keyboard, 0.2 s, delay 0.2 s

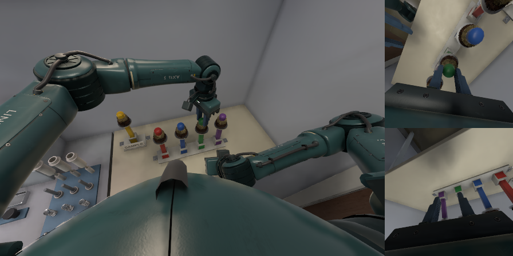R 91 484 236, -5 83 56, -100 0 -9, 41. L 40 414 373, 0 100 1, -59 0 81, 28. Base. Head -6 51. Camera 618, 0 78 63, 100 0 0

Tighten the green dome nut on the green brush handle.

L> q19 z15
